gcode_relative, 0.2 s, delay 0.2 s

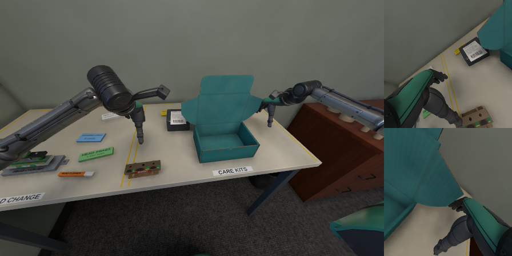R 562 -516 926, 1 0 -100, 100 -7 1, 96, tips 15 -12 123, 21 106 124, 4 106 125, -13 107 122, -28 104 102. L 529 47 983, 0 0 -100, -100 0 0, 96, tips 15 12 123, 21 -106 124, 4 -106 125, -13 -107 122, -28 -104 102. Base. Head -15 32. Camera 152 -24 1284, 73 -23 -64, -26 -96 4

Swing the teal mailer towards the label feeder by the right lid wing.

M100 (base) 2.2 3.1 0.2
